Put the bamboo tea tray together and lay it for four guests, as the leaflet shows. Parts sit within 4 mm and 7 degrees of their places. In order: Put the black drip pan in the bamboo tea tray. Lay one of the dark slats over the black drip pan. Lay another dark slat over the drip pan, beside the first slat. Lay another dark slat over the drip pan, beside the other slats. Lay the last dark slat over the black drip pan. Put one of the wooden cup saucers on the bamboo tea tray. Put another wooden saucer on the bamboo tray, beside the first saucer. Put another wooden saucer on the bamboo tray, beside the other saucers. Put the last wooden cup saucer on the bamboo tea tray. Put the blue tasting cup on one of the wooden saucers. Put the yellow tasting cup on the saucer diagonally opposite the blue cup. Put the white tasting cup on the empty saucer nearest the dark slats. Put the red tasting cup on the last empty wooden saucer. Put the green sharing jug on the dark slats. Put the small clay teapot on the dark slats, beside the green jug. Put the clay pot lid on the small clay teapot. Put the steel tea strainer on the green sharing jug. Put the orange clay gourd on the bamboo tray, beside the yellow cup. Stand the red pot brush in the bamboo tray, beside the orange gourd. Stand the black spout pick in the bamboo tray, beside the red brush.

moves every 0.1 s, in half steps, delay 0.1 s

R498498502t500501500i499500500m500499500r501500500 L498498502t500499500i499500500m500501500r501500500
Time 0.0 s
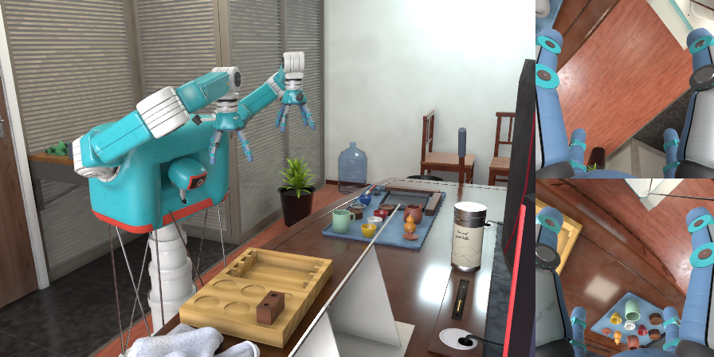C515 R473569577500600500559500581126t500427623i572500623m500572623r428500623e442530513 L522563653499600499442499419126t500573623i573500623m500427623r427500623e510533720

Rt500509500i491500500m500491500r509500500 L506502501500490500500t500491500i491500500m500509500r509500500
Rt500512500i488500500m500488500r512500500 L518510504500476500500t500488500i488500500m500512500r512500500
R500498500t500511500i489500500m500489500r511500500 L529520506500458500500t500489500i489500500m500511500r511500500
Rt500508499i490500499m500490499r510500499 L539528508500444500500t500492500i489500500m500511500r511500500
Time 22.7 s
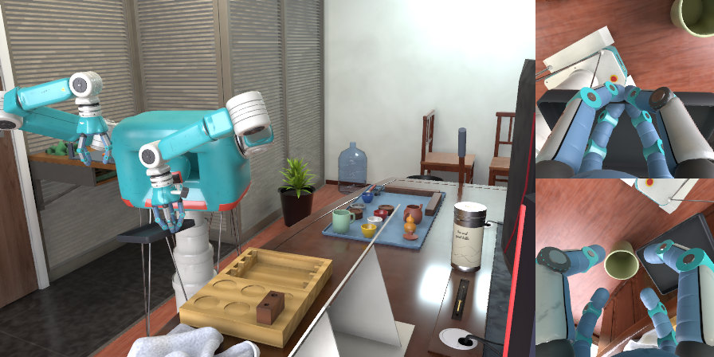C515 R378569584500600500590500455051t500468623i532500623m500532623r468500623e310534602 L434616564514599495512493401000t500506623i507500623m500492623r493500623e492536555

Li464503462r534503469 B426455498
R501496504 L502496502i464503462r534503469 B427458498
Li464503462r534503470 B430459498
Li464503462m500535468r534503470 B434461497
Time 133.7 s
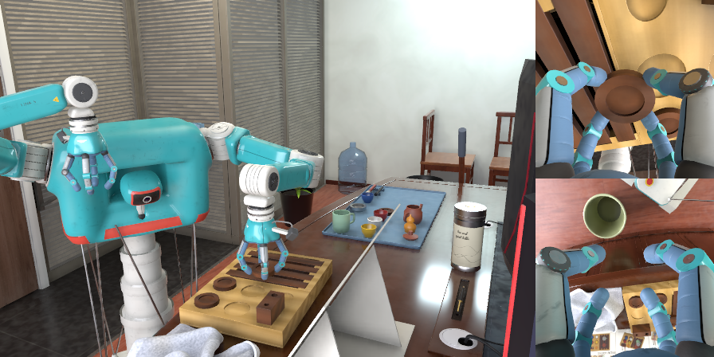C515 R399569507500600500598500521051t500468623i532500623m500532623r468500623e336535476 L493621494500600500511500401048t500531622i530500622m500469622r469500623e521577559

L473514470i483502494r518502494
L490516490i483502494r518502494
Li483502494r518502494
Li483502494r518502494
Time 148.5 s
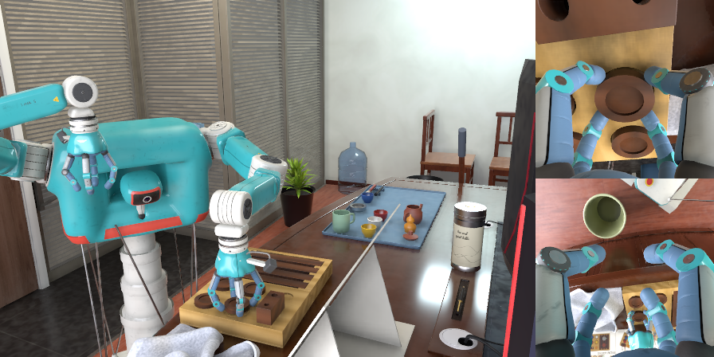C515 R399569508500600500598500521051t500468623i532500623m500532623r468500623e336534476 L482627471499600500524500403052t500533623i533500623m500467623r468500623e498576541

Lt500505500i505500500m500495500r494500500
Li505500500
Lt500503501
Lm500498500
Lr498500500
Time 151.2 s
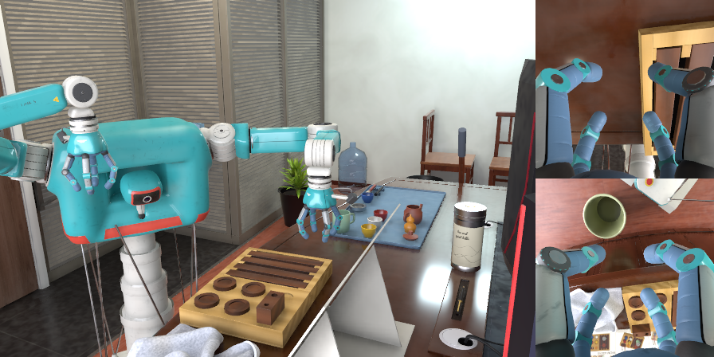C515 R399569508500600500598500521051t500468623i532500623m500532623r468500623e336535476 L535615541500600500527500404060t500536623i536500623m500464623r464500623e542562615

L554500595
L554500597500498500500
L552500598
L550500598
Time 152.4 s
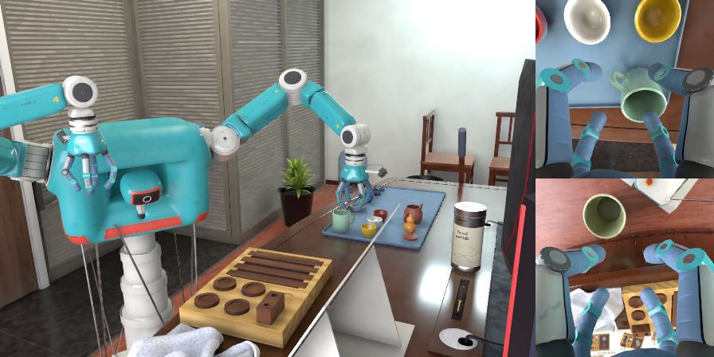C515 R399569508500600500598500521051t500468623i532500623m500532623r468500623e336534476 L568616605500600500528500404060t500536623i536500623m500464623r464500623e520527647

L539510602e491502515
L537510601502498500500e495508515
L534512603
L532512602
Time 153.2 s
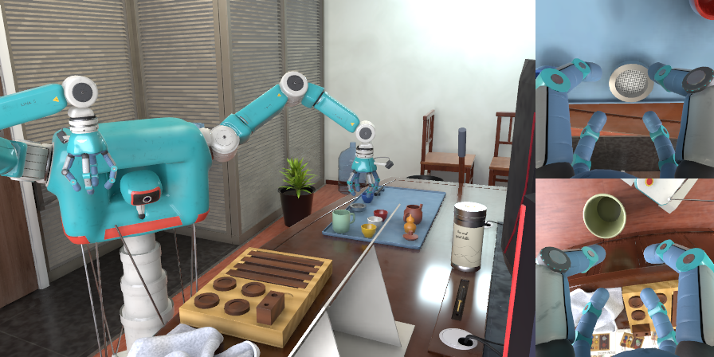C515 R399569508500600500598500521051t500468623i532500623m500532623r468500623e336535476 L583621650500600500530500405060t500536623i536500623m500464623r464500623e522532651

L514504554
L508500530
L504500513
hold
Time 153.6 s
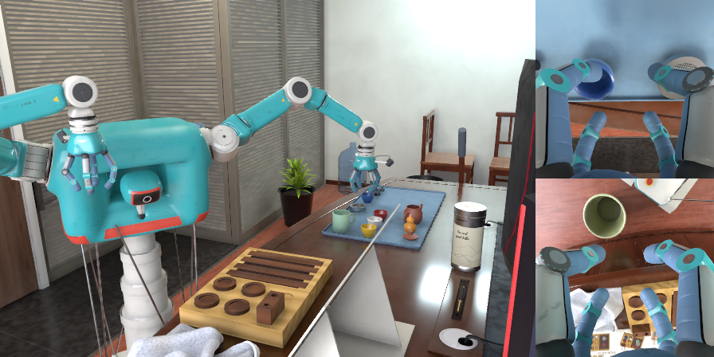C515 R399569508500600500598500521051t500468623i532500623m500532623r468500623e336535476 L586623660500600500530500405060t500536623i536500623m500464623r464500623e524535651

L500498500
hold
hold
L502498509500496500500
L507498518500492500500
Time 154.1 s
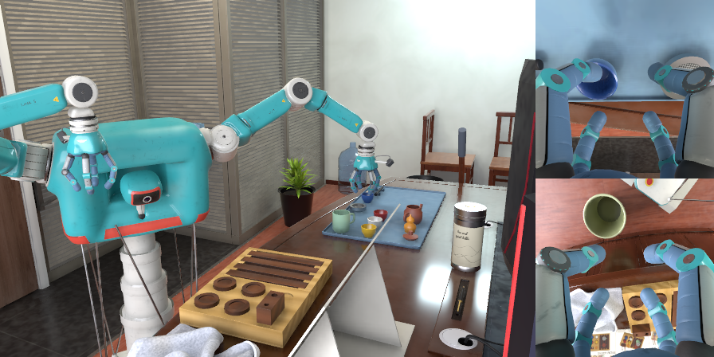C515 R399569508500600500598500521051t500468623i532500623m500532623r468500623e336535476 L586623660500600500530500405060t500536623i536500623m500464623r464500623e524535651

L513498527500488500500
L516496532500484500500
L513496525500486500500
L507498516500492500500
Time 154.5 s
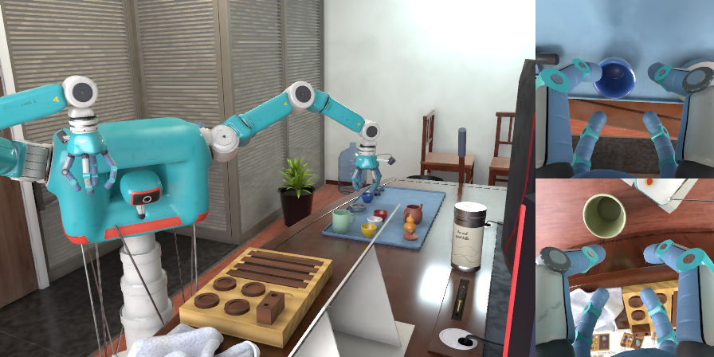C515 R399569508500600500598500521051t500468623i532500623m500532623r468500623e336535476 L589623666500600500540500408060t500536623i536500623m500464623r464500623e526539649

L502498509
hold
hold
hold
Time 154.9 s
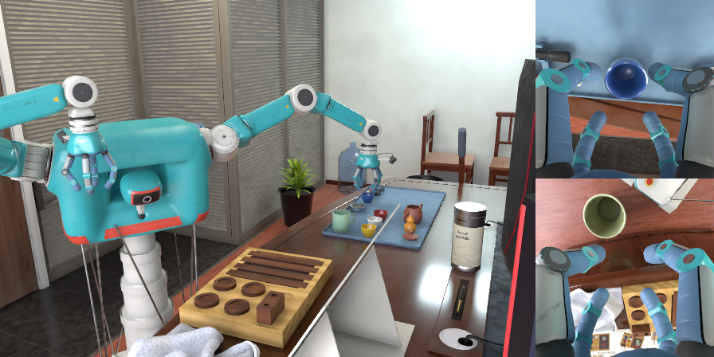C515 R399569508500600500598500521051t500468623i532500623m500532623r468500623e336535476 L590623667500600500542500409060t500536623i536500623m500464623r464500623e527540649

L500508500
L500520500500498502500
L502530500
L500534500
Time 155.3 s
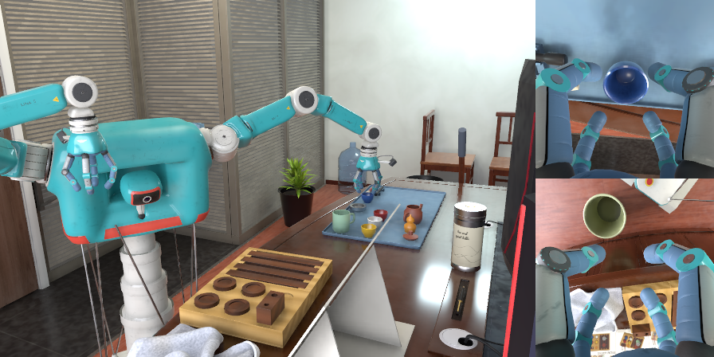C515 R399569508500600500598500521051t500468623i532500623m500532623r468500623e336535476 L590627667499600500543500409060t500536623i536500623m500464623r464500623e529542648

L500528500
L500518500
L500506500
hold
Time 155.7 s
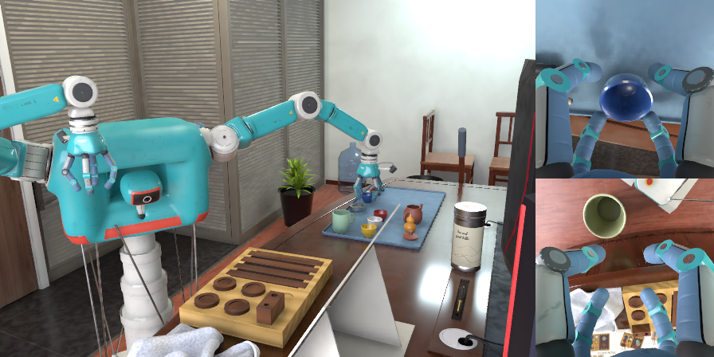C515 R399569508500600500598500521051t500468623i532500623m500532623r468500623e336535476 L590632667499600500542500409060t500536623i536500623m500464623r464500623e530545647

hold
Lt500496500i496500500m500505500r505500500
Lt500488500i488500500m500513500r512500500
Lt500488500i488500500r512500500
Lt500498499i497500499m500504499r504500499
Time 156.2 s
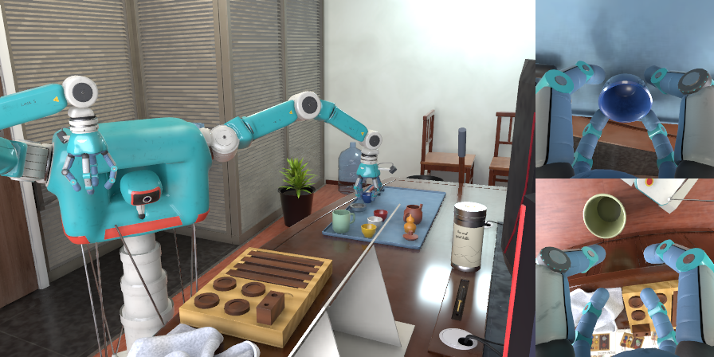C515 R399569508500600500598500521051t500468623i532500623m500532623r468500623e336535476 L590632667499600500542500409043t500528624i528500623m500472624r472500624e530545647

Lt500494498i491500497m500510497r510500497
Lt500488495i484500493m500517492r516500493
Lt500485494i480500492m500521491r520500492
hold
Lt500487495
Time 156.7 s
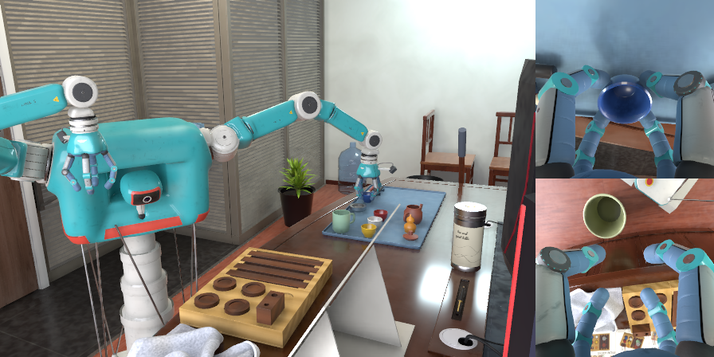C515 R399569508500600500598500521051t500468623i532500623m500532623r468500623e336535476 L590632667499600500543500409040t500527623i526500622m500474623r474500623e530545647

Lm500519492
hold
L500496502
L497486504
L495470505
L492454490
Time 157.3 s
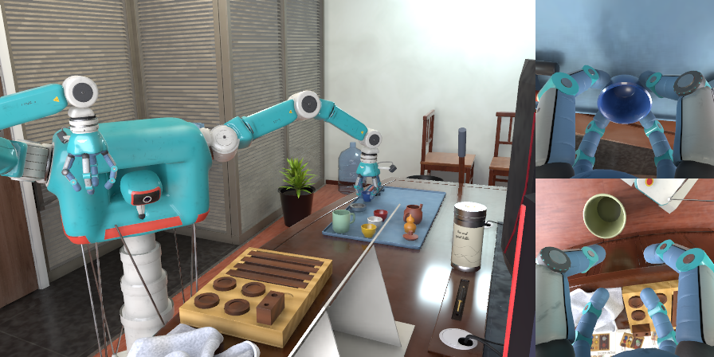C515 R399569508500600500598500521051t500468623i532500623m500532623r468500623e336535476 L590629667499600500543500409040t500527623i526500622m500474623r474500623e529543648

L486446469
L476456438
L469470412500498500500
L465476401
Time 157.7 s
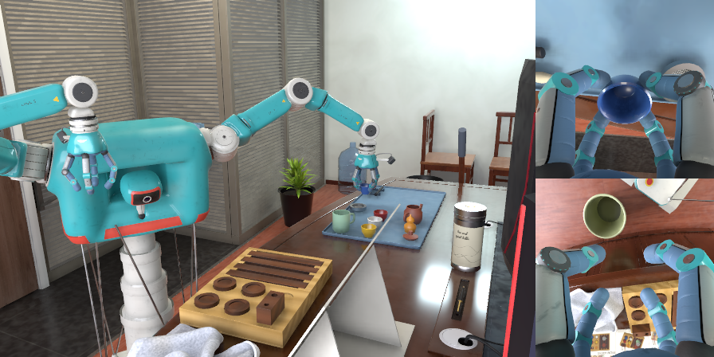C515 R399569508500600500598500521051t500468623i532500623m500532623r468500623e336535476 L585620655499600500543500410040t500527623i526500622m500474623r474500623e522533651

L461478400e472466507
L461478400
L461476400498498500500
L459478402
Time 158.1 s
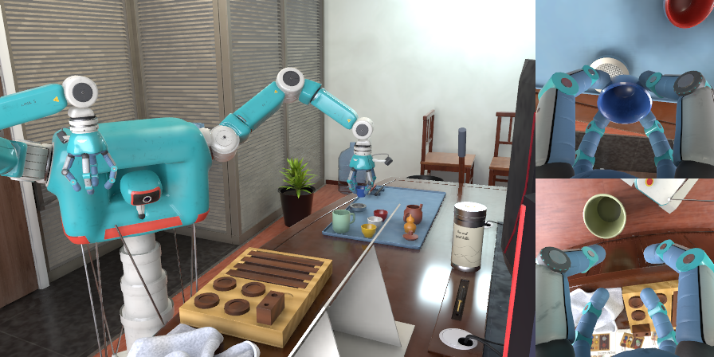C515 R399569508500600500598500521051t500468623i532500623m500532623r468500623e336535476 L576615632500600500543500410040t500527623i526500622m500474623r474500623e517526651

L457480401500498500500
L454484403
L452488403
L452492403498498500500
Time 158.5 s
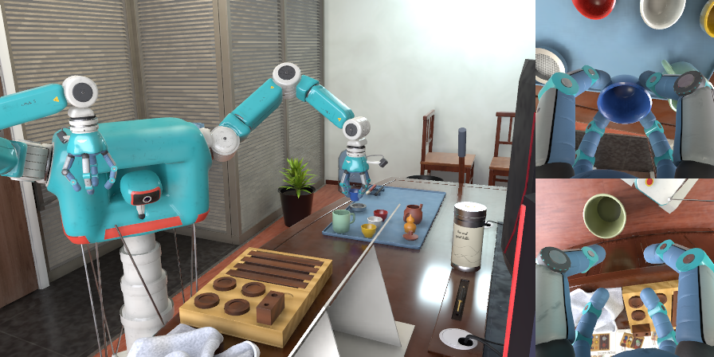C515 R399569508500600500598500521051t500468623i532500623m500532623r468500623e336535476 L566612611500600501544501410040t500527623i526500622m500474623r474500623e517523648

L450496402
L448498404500498502500
L448498404
L448498406498498500500
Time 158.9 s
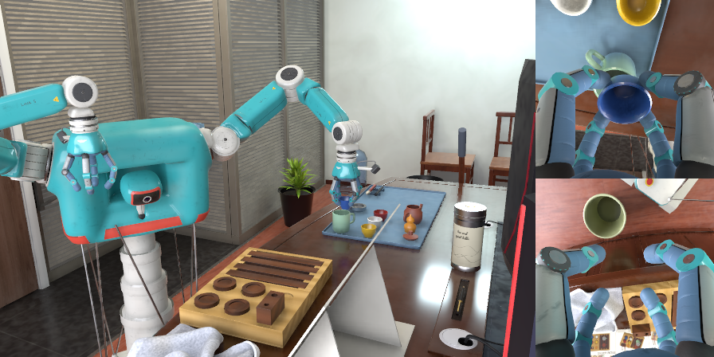C515 R399569508500600500598500521051t500468623i532500623m500532623r468500623e336535476 L555612589499600501544501410040t500527623i526500622m500474623r474500623e522527645

L446498405498498500500
L443498407
L441500407500498500500
L439502406
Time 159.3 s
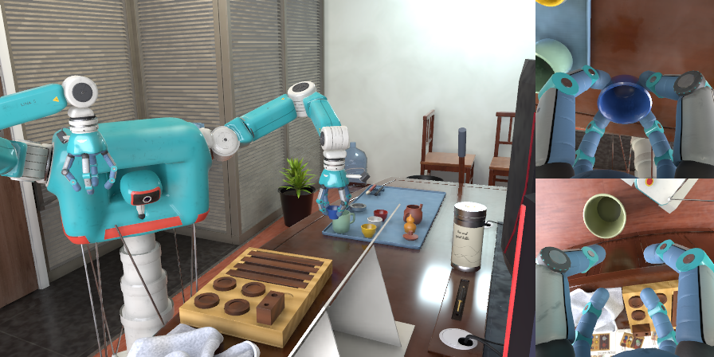C515 R399569508500600500598500521051t500468623i532500623m500532623r468500623e336535476 L543612569500600501545501411040t500527623i526500622m500474623r474500623e534544638

L437502408e548610424
L437500410e535590409
L435500409500498500500
L434500411
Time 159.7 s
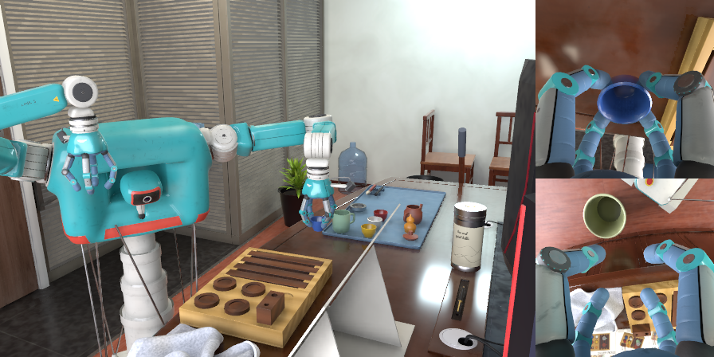C515 R399569508500600500598500520051t500468623i532500623m500532623r468500623e336534476 L529613549500600500546500411040t500527623i526500622m500474623r474500623e542565619

L432502413
L431500415
L429500416e484518395
L429500418498498500500e478502398
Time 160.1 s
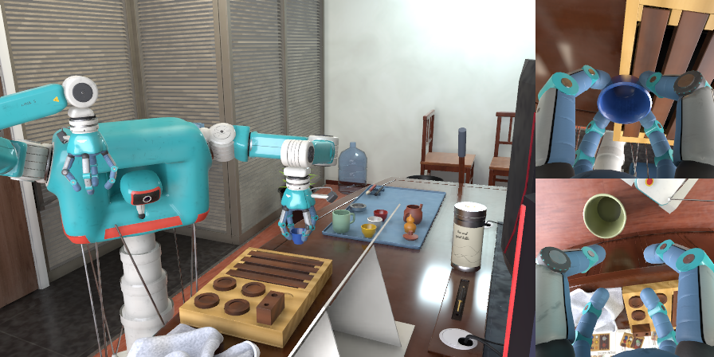C515 R399569508500600500598500521051t500468623i532500623m500532623r468500623e336534476 L514614529500600501547501412040t500527623i526500622m500474623r474500623e540574595

L429500418e471502400
L428500420e464492403
L426500420e458490406
L426500422i482501493m501519493r518501493
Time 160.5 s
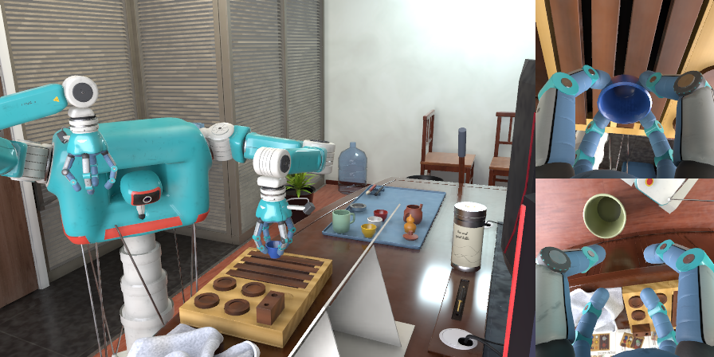C515 R399569508500600500598500521051t500468623i532500623m500532623r468500623e336534476 L499615511500600500547500412040t500527623i526500622m500474623r474500623e532572573

L424502421500498500500i482501493m501519493r518501493
L424500423i482501493m501519492r518501493
L421500425i482501493m501519492r518501493
L421500425i482501493m501519492r518501493
